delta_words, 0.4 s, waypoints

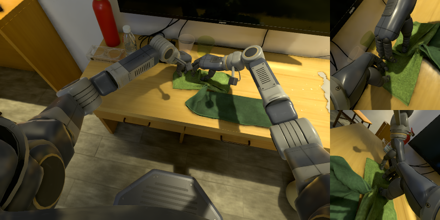R 152 578 514, -26 95 17, -88 -30 37, 31, tips 15 24 124, 21 70 126, 4 70 125, -12 71 122, -27 72 110. L 82 587 542, 2 100 2, -68 3 -73, 13, tips 15 -33 124, 21 -61 125, 4 -61 125, -13 -61 122, -28 -63 109. Camera 1104, 0 87 50, 100 0 0

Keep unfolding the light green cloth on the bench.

R right 21 down 4 away 1 tipaway 0 open 1t499499501i500500500m500500500r500500500l500500500 L left 1 down 6 tipaway 0 close 1t500500500i500500501m500499500
